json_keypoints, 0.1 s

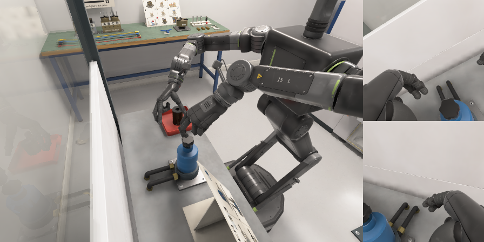R 507 -65 196, -8 64 -76, 99 12 0, 96, tips 15 -11 123, 24 105 124, 6 105 125, -10 40 66, -21 39 60. L 480 106 273, 1 -16 -99, -100 -4 0, 61, tips 16 -9 124, 24 -85 126, 6 -85 125, -10 -40 64, -21 -39 57. Base. Camera 680 515 709, -26 -70 -66, -94 34 0
{"right": {"points": [516.3, -142.2, 287.3, 449.0, -72.1, 196.1, 564.1, -58.0, 195.7], "thumb": [14.7, -10.8, 123.4], "index": [23.6, 104.6, 124.4], "middle": [6.3, 104.7, 125.4], "ring": [-10.0, 40.5, 65.7], "little": [-21.0, 38.6, 59.8]}, "left": {"points": [479.1, 124.9, 391.6, 439.4, 104.0, 273.1, 520.3, 107.5, 273.1], "thumb": [16.2, -8.7, 124.4], "index": [23.7, -84.5, 125.8], "middle": [6.2, -84.8, 125.2], "ring": [-9.8, -40.1, 63.7], "little": [-21.4, -39.4, 56.9]}, "base": [0.0, 0.0, 0.000]}

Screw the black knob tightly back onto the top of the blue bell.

{"right": {"points": [516.3, -140.7, 287.8, 448.9, -70.8, 196.5, 564.1, -56.6, 196.1], "thumb": [14.7, -11.0, 123.7], "index": [23.8, 105.5, 124.6], "middle": [6.3, 105.4, 125.3], "ring": [-10.0, 40.6, 65.6], "little": [-20.7, 38.6, 59.9]}, "left": {"points": [466.9, 170.7, 411.0, 426.2, 134.3, 296.7, 507.2, 134.2, 296.6], "thumb": [16.0, -8.3, 124.5], "index": [23.8, -84.5, 125.8], "middle": [6.2, -84.4, 125.1], "ring": [-9.8, -40.2, 65.7], "little": [-21.4, -39.4, 58.4]}, "base": [0.1, 0.2, 0.000]}
